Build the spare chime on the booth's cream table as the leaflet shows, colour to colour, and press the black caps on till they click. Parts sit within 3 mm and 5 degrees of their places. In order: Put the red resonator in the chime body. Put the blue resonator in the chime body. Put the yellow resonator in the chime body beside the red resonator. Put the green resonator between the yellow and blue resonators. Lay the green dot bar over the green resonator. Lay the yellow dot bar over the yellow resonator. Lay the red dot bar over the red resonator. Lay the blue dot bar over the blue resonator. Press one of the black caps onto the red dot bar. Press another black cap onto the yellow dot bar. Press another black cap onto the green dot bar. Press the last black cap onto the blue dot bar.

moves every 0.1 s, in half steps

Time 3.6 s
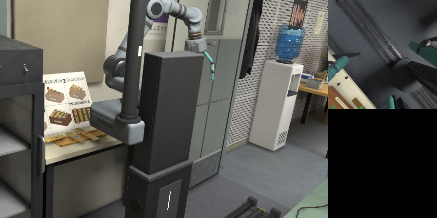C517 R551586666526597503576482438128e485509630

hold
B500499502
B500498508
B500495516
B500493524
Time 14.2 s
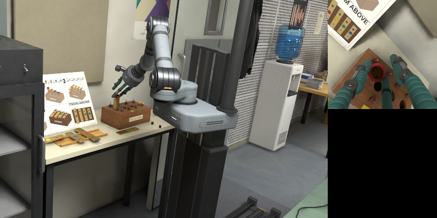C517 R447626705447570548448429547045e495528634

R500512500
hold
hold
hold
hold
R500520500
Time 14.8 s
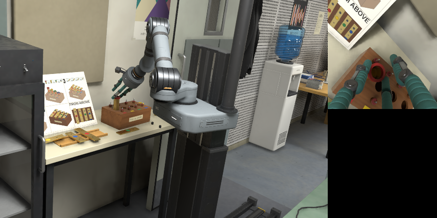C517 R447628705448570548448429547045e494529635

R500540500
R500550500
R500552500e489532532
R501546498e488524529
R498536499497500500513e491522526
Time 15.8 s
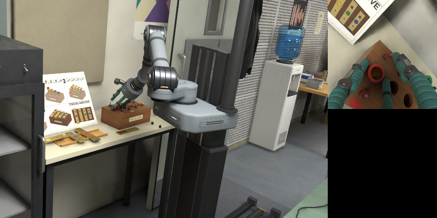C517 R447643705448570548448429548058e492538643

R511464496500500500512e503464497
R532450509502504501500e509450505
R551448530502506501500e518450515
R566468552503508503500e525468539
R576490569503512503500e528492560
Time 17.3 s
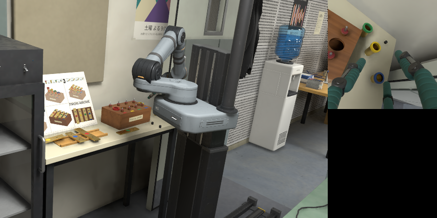C517 R498633750459562567467421553070e515540672

R551566548503510503500
R533582533503508500500
R516576516
R506556505503502500500
R500532500
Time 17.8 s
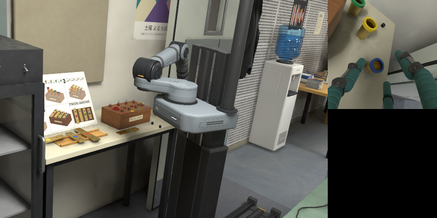C517 R508652760462560571472420553070e522558681

hold
hold
hold
R500500500
hold
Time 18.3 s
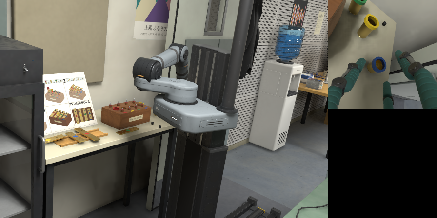C517 R508654760462559571472420553070e522559681

R497504510500500500492
R488510529
R485518537
R487524528
R493518515
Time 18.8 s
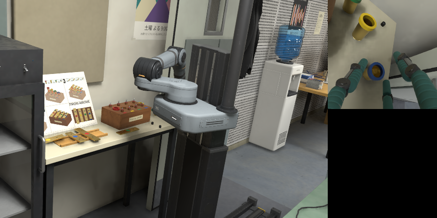C517 R505658767462560571472420553062e520564685

R498508506
hold
hold
R498500499500500500481
hold
hold
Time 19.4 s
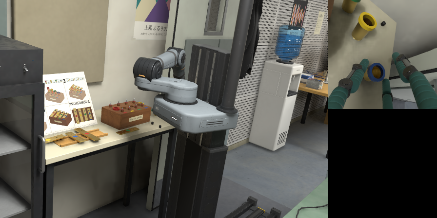C517 R505658767462559571472420553053e519565686

hold
hold
hold
R499490504
R494470510
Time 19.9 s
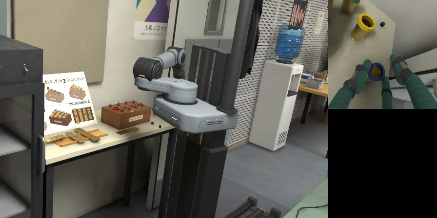C517 R505657768462559571472420553046e519564686

R484446510
R472422502
R459420481
R445432454
R437448432500500500507
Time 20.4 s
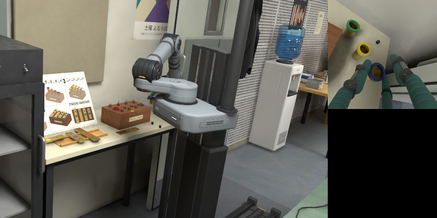C517 R494638762463559571472420553046e511548678

R435456422
R436462420e462444439
R438464422e464446441
R444470432
R456476447
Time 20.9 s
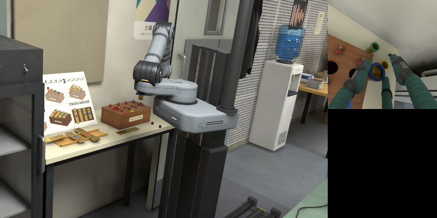C517 R478628741463559571472420553046e501534661

R473486467
R487494487
R498500499
hold
hold
hold
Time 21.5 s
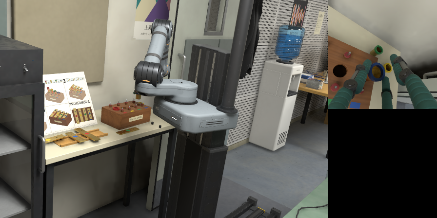C517 R475627739463559571472420553046e499532657

R500518500
R500538500
R500540500
R501532498
R501524498e502516520
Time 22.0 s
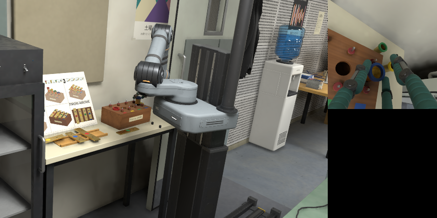C517 R475634738462559571472420553046e500538660

R500520500e500510518
Re499504510
hold
hold
hold
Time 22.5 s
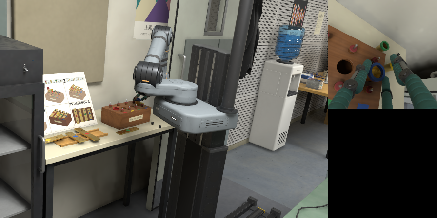C517 R476637738463559571472420553046e500539663

hold
R500512500
R500524500
R500524500
R500518500500500500512
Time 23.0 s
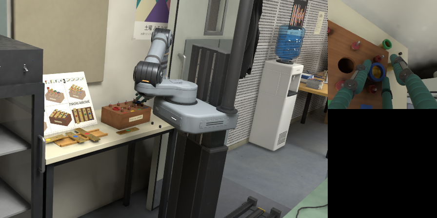C517 R476641739463559571472420553046e500542664

R500512500
R500504500
hold
hold
hold
R500498497
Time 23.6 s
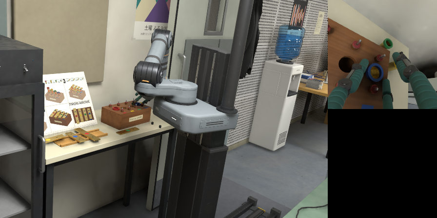C517 R476642739463559571472420553058e500543665

R505492488
R512480479500500500512
R522468474500494500500e523464488
R528464482500488500500e534460503
R520476522500478500500e537484531
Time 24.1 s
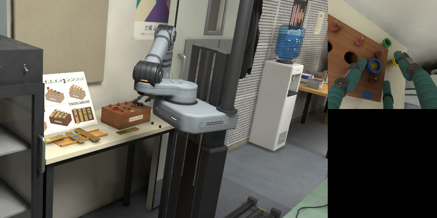C517 R480636734460559570470420551069e505537663

R511492561500470500500
R510500579499466502500
R513502578499466502500
R514502580500466500500
R511508577500468500500
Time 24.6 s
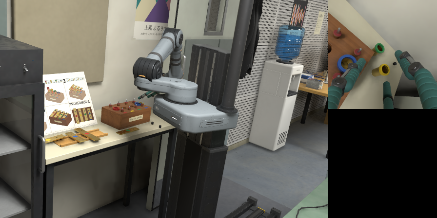C517 R482635751443560556457420542070e513542682

R512532567500472500500
R509552555502476501500
R504554532502486501500
R503546513
R499526502503500500500
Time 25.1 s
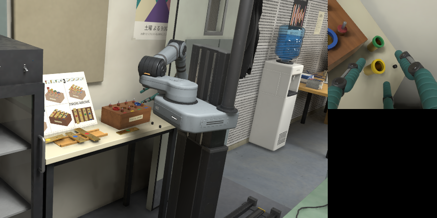C517 R484646765432560542450420533070e520558698

hold
hold
R502500501
R497502503500500500492
R486508517
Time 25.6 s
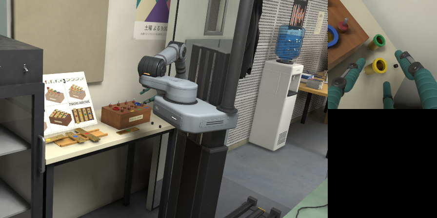C517 R484648765432559543450420532069e520559698

R473514529
R473520527
R482522516
R491514508
hold
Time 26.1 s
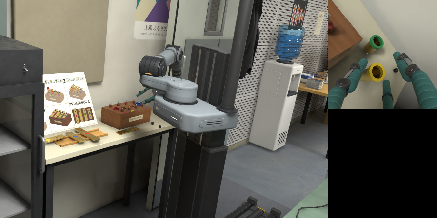C517 R478652770432560542450420532062e516564701

R500500500
R501500498500502500481
hold
R500500500
hold
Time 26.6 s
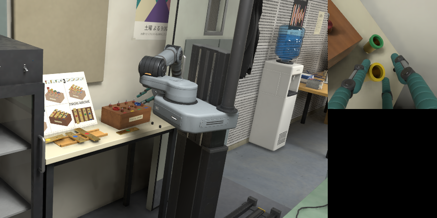C517 R478652770432559543450420532047e516564701

hold
hold
R500496500
R500480500500500500507
R500460500
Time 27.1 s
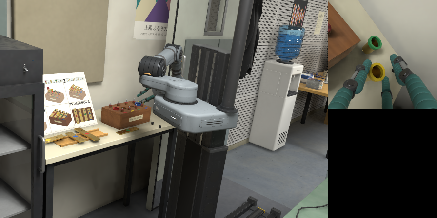C517 R478651770432559543450420532046e516563701

R500434500
R498414499500498500500
R496406489500496500500
R491404477500494500500
R481416458500490500500
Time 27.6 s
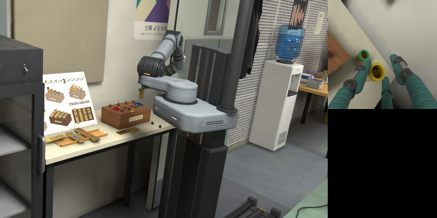C517 R477626767432560542448420530046e514545694

R472430437499488502500
R466454419499484502500
R462474408499482502500
R460490404499480502500
R460498404499480502500
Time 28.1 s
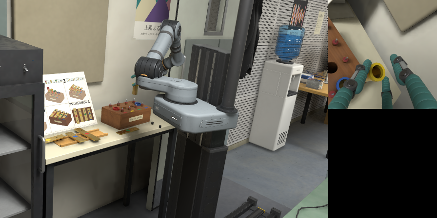C517 R468616743426559532445420523046e509532681

R460502404497480500500
R459502403497480500500
R460502404500480500500
R464504409500482500500
R473516433497486500500e492494488
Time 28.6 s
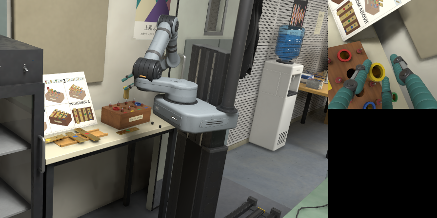C517 R458617718422560520442420514046e505527670

R484528463497490500500e498504509
R493522486
R498508496
hold
hold
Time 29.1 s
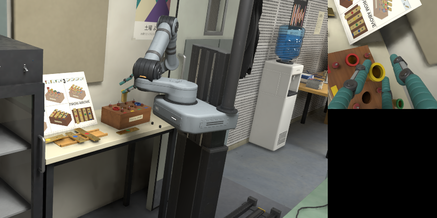C517 R457620715422560517442420513046e505528671

hold
R500520503
R503540503
R502542501
R502534501
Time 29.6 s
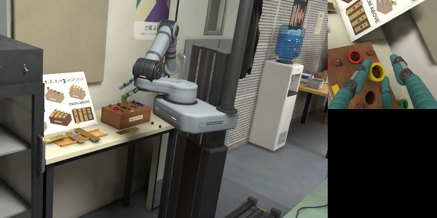C517 R457628716421559517442420513046e506532675

R500526500
R500520500
R500510500
hold
hold
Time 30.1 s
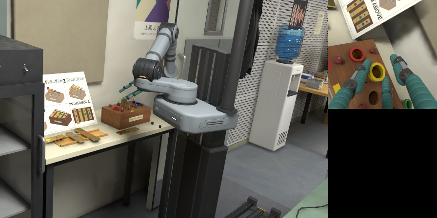C517 R457631716422560517442420513046e507535676

R500524500
R500548500
R500552500
R500542500500500500512
R501524498
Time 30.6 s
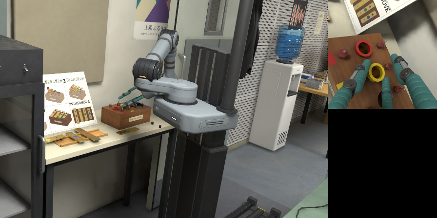C517 R457641716421559517442420513048e508544680

hold
hold
R500498500
R500482500
R500462506500502500512
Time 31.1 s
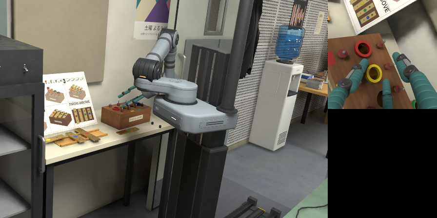C517 R457639716422560517442420513058e508543680

R502448523498512496500
R501446543497522495500
R501466558494528492500
R502488569492532491500
R505500575494536492500
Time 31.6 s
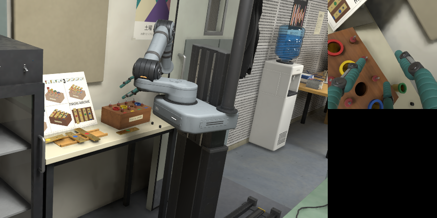C517 R457631730432566531442425531070e502533675

R505502575495536491500
R505500572493536489500
R506500573493538489500
R506502573495538491500
R506502573495536491500
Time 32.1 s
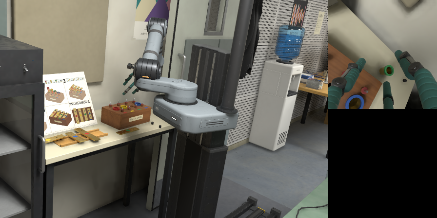C517 R459631750451574546450433554070e493531677

R506508573493536489500
R506518573493536489500
R505548562495532491500
R505574546498524493500
R502574525498514496500
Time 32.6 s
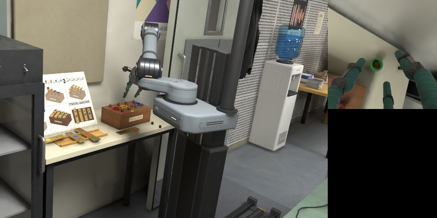C517 R460643766471580552462440570070e485539687

R501558508
R502532501501502498500
hold
R500502500
hold
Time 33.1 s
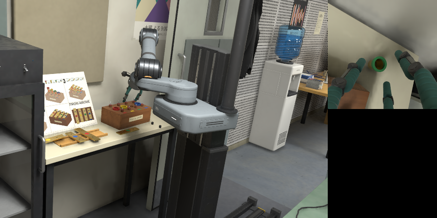C517 R460649766472580553463440571070e484546688

R500502503500500500492
R494508513
R491518524
R491524524
R493522518
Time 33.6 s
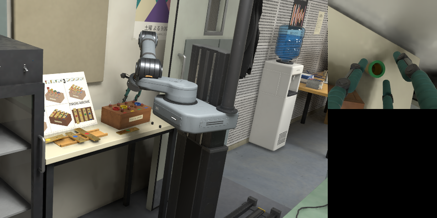C517 R458653771472580553463440571062e483549692

R495518512
R495518509
hold
R499504502
hold
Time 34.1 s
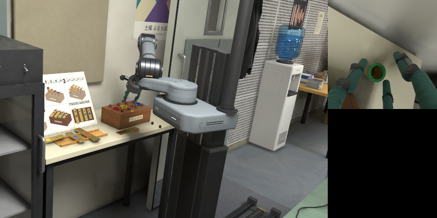C517 R457656772472580553463440571062e482553694

R501500498500500500481
R500500500
hold
hold
hold
